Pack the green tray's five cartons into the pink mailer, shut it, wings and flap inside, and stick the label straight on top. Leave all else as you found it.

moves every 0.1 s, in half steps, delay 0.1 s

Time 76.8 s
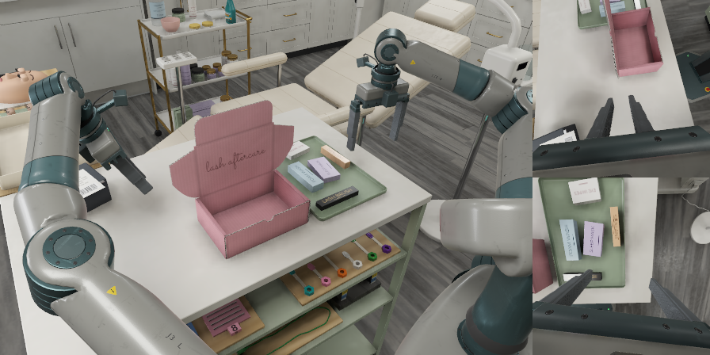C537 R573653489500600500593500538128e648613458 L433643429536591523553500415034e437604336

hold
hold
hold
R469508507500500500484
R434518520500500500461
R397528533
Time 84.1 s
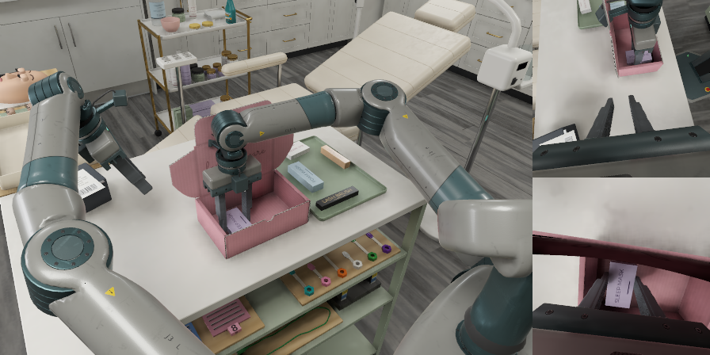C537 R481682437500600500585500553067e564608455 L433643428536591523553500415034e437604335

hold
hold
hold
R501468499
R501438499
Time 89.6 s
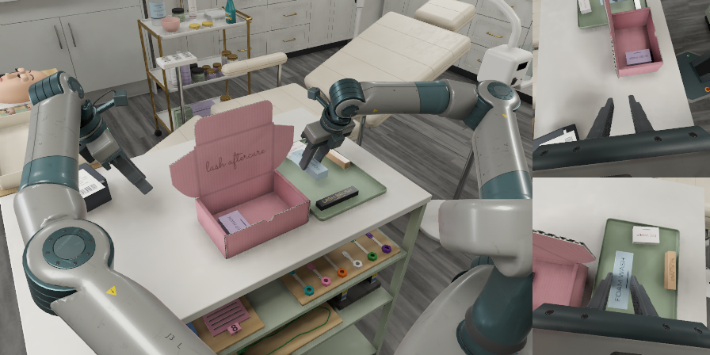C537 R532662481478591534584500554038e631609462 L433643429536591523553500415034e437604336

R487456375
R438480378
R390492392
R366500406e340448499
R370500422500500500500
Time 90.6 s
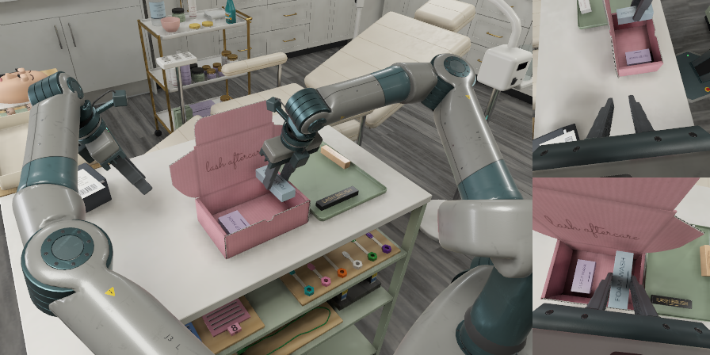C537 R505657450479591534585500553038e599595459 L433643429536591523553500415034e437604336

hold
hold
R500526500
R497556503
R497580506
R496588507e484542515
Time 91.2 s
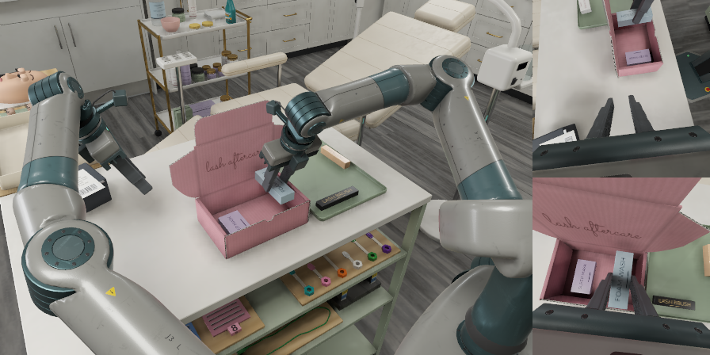C537 R505662451478591534585500553038e597598461 L433643428536591523553500415034e437604336

R496580507
R496568507
R498554504
R499542501500500500513
R501526499
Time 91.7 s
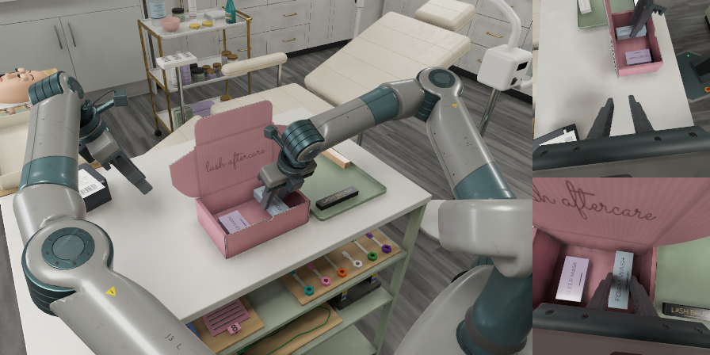C537 R504677452478591534585500553041e596605463 L433643429536591523553500415034e437604336

hold
hold
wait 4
R501500499
hold
hold
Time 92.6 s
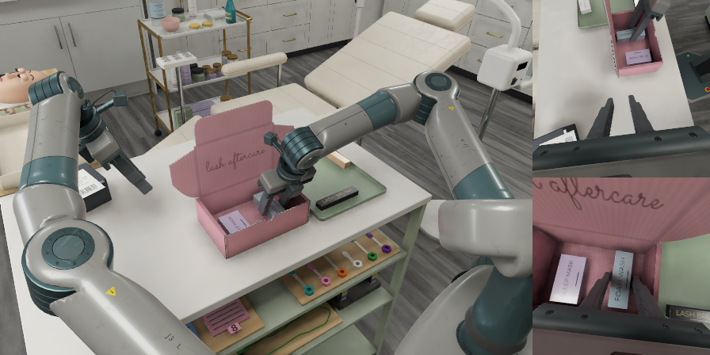C537 R504680452479592534585500553051e595606463 L433643428536591523553500415034e437604336

R501466499
R501432499
R501398499
R507388499500502500500e515448481
R520406503496516501500e518456484
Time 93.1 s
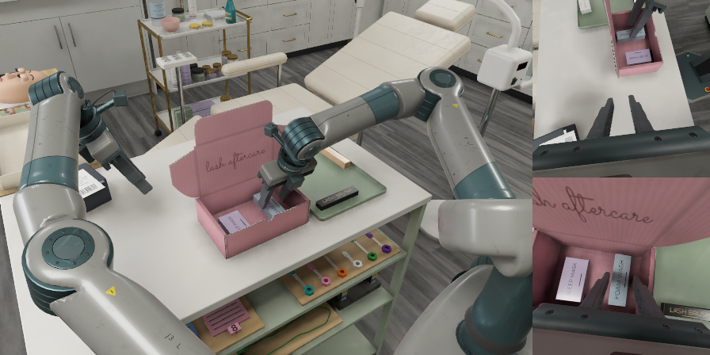C537 R504670453478592534585500553051e597600462 L433643429536591523553500415034e437604336

R537432507491532503497e522468488
R556464513484554504500e528484495
R570486516480570505500e535496500
R581498520477580505500e542502501
R586502518477582505500
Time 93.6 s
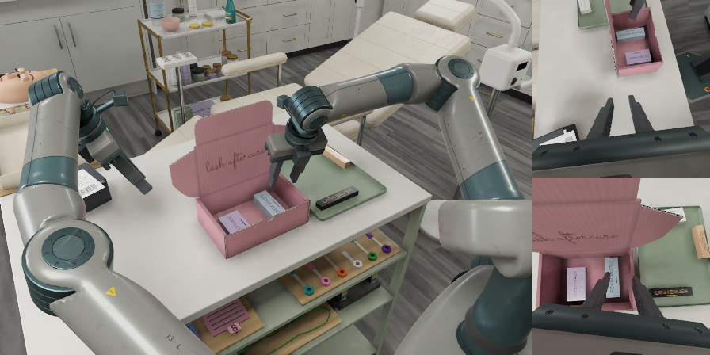C537 R513660455486594531597506525048e605596460 L433643429536591523553500415034e437604336

R587504517476584506500
R587506517474584505496
R586506518474584505500
R586504518476584503500e564518501
R584504517477584505500e569518498
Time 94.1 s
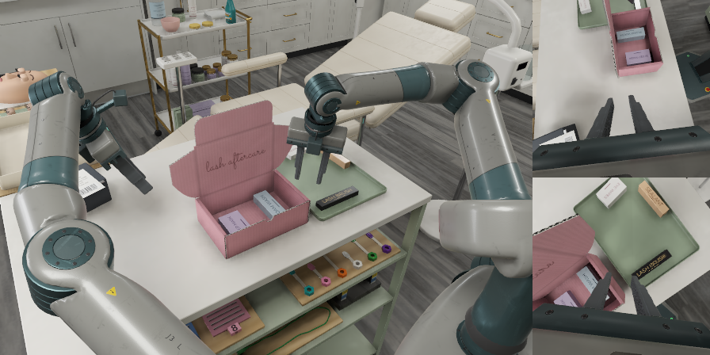C537 R531661460497598519594509466044e617600461 L433643429536591523553500415034e437604336

R583504515477584505500
R579508514476584503500
R569514512477578505497
R552534509484556504500
R532552505
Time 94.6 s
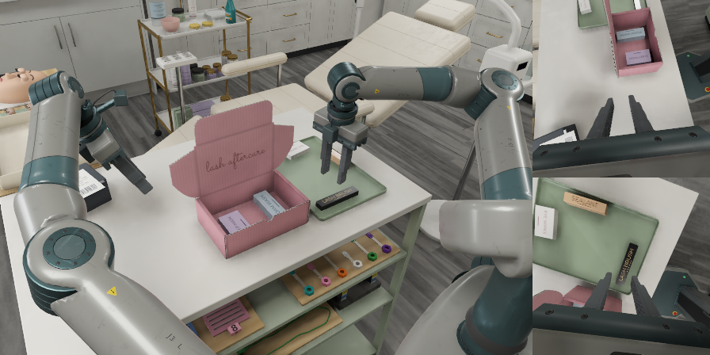C537 R546663463500600503560502420041e632605461 L433643429536591523553500415034e438604336

R517548501
hold
R500510497500500500500
hold
R500498497
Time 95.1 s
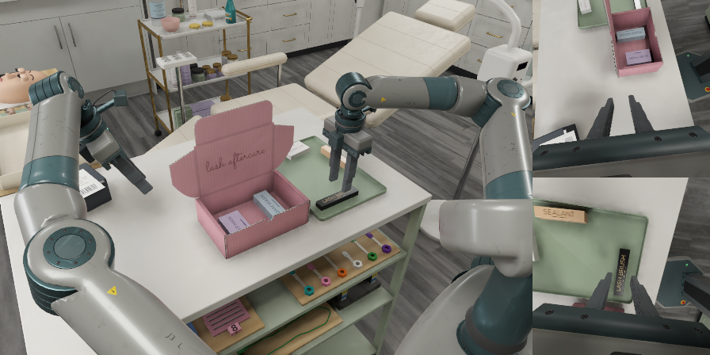C537 R549670464500600500553500415041e634609461 L433643429536591523553500415034e437604336

hold
R500508497e496498501
R500530497e497506503
R499546496
R500550497
R500546497
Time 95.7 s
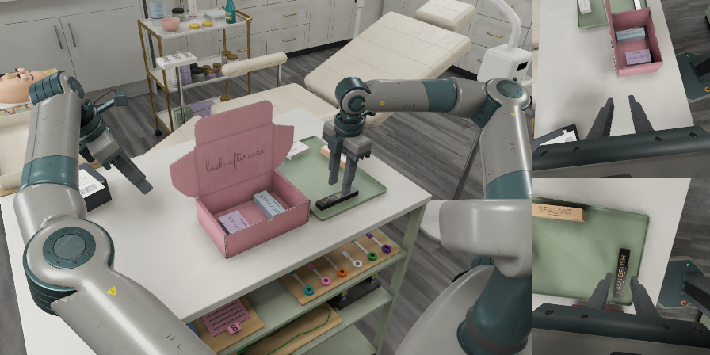C537 R549675464500600500553500415041e634611462 L433643429536591523553500415034e438604336

R500542497
R500534497
hold
hold
hold
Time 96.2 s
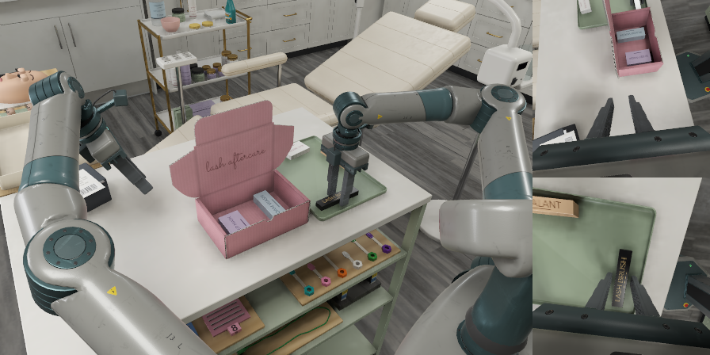C537 R549682464500600500553500415041e634613462 L433643429536591523553500415034e438604336

R500498497500500500478
hold
R500498497
hold
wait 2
R500464497500500500490
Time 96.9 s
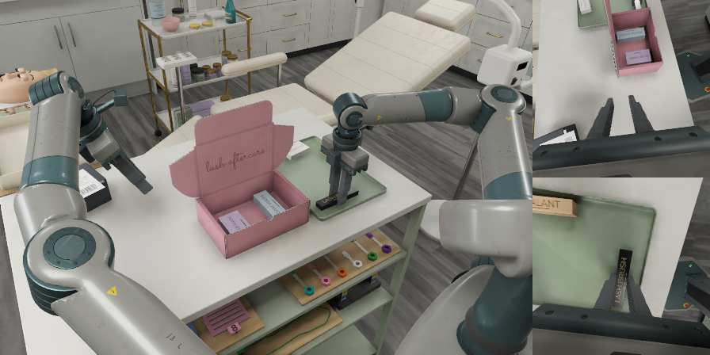C537 R549683464500600500553500415025e634613462 L433643429536591523553500415034e438604336

R499430496
R490394493e483452491
R479380489500498500500e469442490
R464398485501480499500
R450428479501458499500
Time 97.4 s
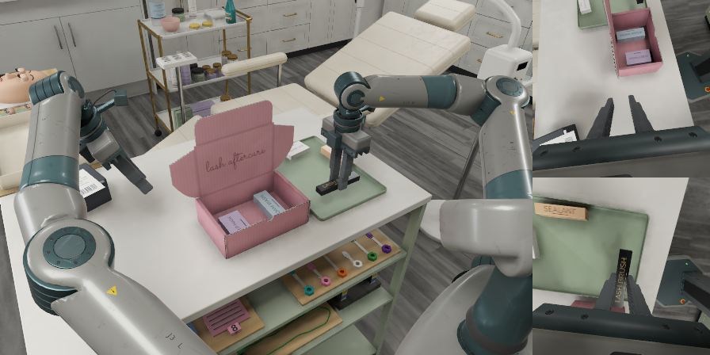C537 R546665463500600500555500416024e631605461 L433643428536591523553500415034e437604336

R434460474501438499500
R420480468500426500500
R409490464500418500500e405482507
R402496460500416500500
R397496460499414501500
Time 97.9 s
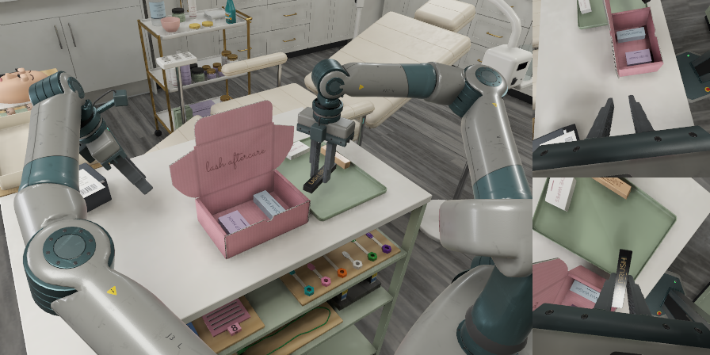C537 R531660457501600500588500453024e615601462 L433643429536591523553500415034e438604336

R397498460499414501500
R397498460499414501500
R397498460501414501500e390500494
R397498460501414501500e391502489
R397498460501416501500e393504485
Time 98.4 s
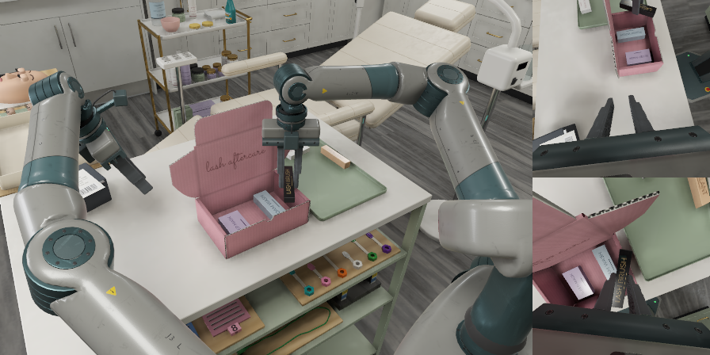C537 R510660449501600500599499511024e594600461 L433643429536591523553500415034e438604336

R404498461501420501500e397508484
R415498465501430501500e409510484
R441498475500450503500e437508488
hold
hold
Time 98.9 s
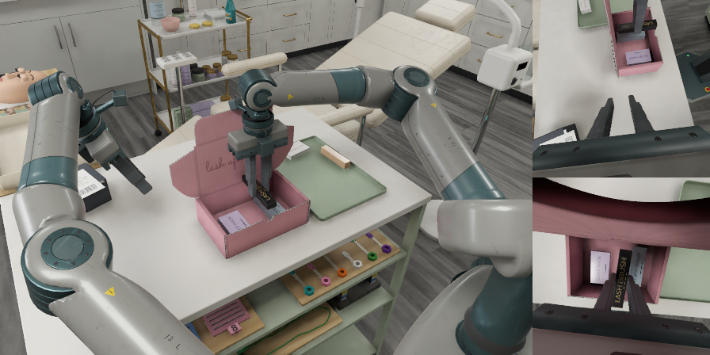C537 R494660443500600500585500552024e578601458 L432643428536591523553500415034e437604336

R500498497500498500500
hold
hold
R499528501
R498556504
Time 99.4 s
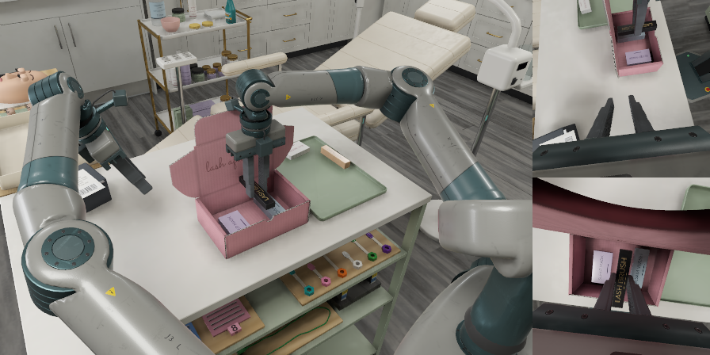C537 R494661443500600500585500553024e578601458 L433643428536591523553500415034e437604336

R497582506
R497588508
R496580507
R497570506
R499554501
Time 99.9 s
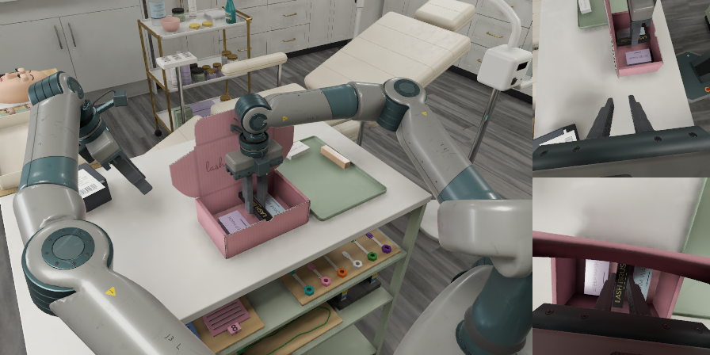C537 R493677445500600500585500553024e577610461 L433643429536591523553500415034e437604336

R500542500500500500513
R500526500
hold
hold
hold
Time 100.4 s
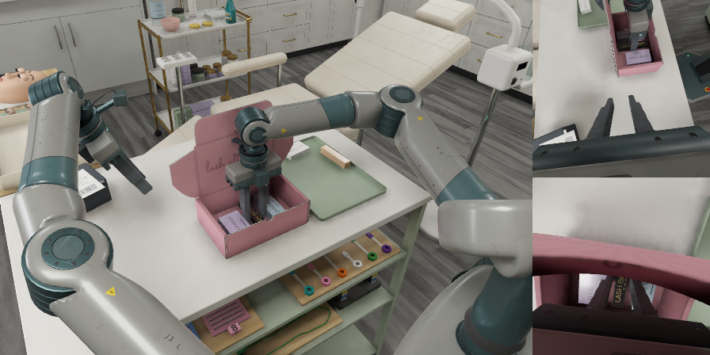C537 R493683445500600500585500553037e576614462 L433643428536591523553500415034e437604336

hold
R501466499e497480494
R501432499
R500398497
R506388500501502501503
R529398514503512500500
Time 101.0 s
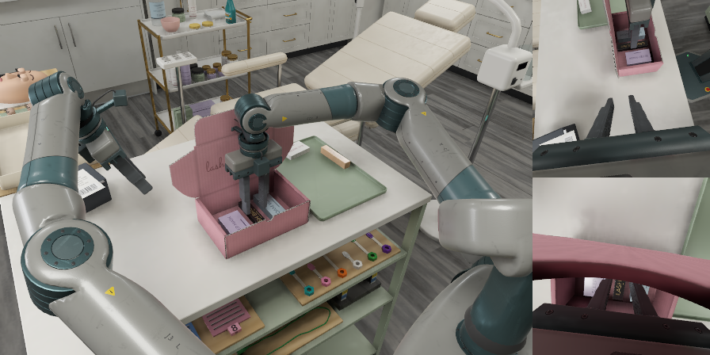C537 R493670446500600500585500553040e577607460 L433643428536591523553500415034e437604335

R560418532504524499504
R597448554507540499500e587472509
R625472572507552499505e616486515
R643488583509560497500e630498516
R649494586509562497505e633508513
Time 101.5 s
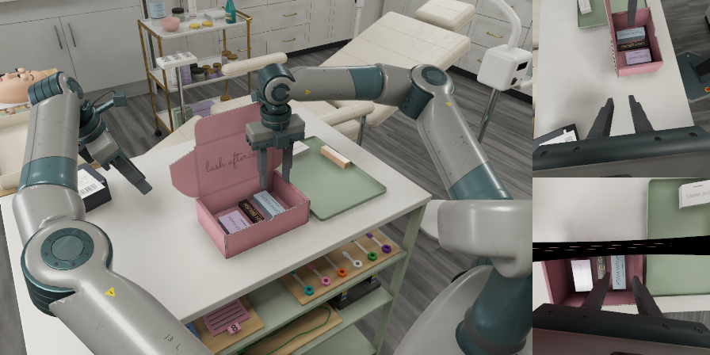C537 R511660457501600504596498528049e595601462 L433643428536591523553500415034e437604336

R647498590511566498500e626512508
R640498597511568498507e615514502
R615498614511574498500e582512500
R583498633511576498505
R535496648513576496500
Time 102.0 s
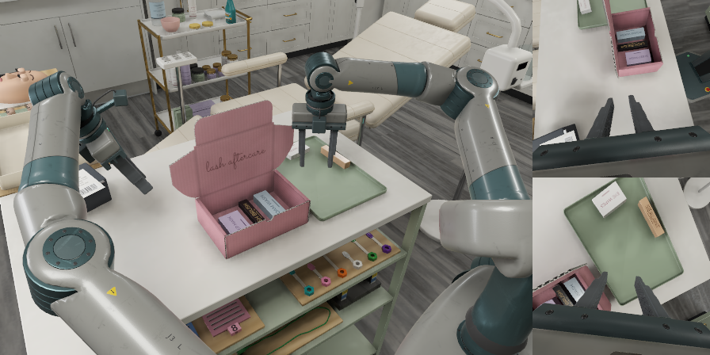C537 R537660479505599510598497480066e617604463 L433643428536591523553500415034e437604336

R492498655511574495505
R457498653511568495500
R440498649513564496504
R438500632513556496500
R442502617513550499500
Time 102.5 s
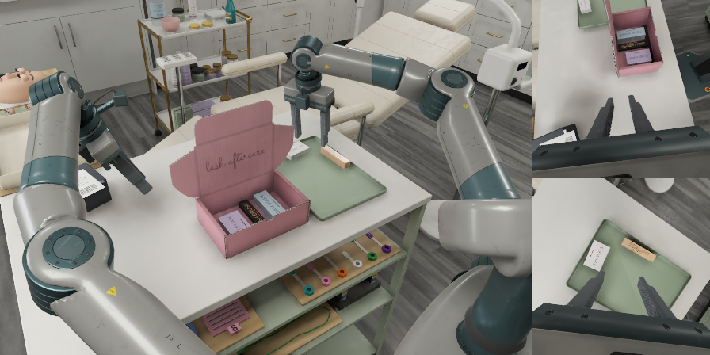C537 R531660509513599511577497437075e597604463 L433643429536591523553500415034e437604336

R452510597513542499500
R464532567510530499500
R478552537
R487546515
hold
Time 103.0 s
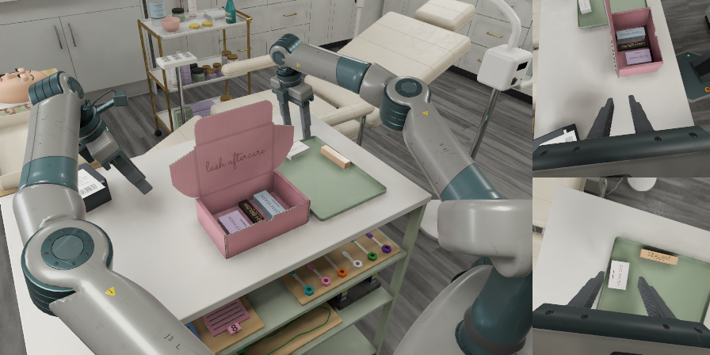C537 R524666523517598512563499422075e580610461 L433643429536591523553500415034e437604335

hold
hold
hold
hold
hold
hold
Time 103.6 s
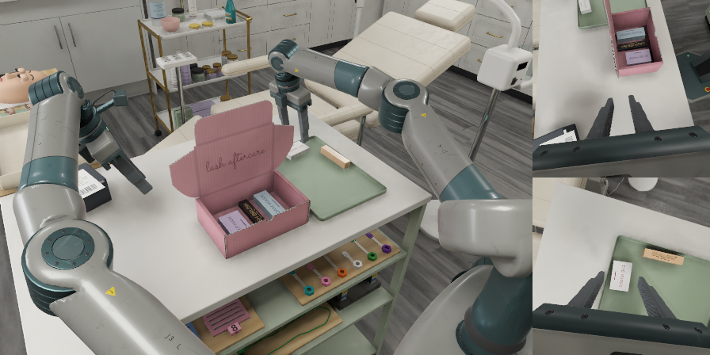C537 R523667523516598513563500422075e580610462 L433643429536591523553500415034e437604335

hold
R502496496
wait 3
R500520494
R500540494
R502552496
R500548497e498522504
R500544497e493520504
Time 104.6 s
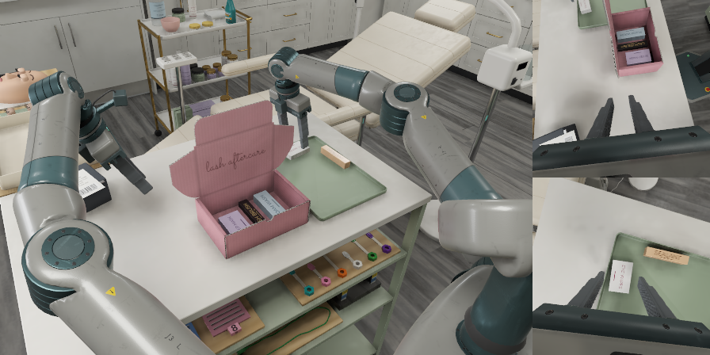C537 R523674523517598513563500423075e581613463 L433643429536591523553500415034e437604336

R500538497
R502526496
hold
hold
R500498497500500500470
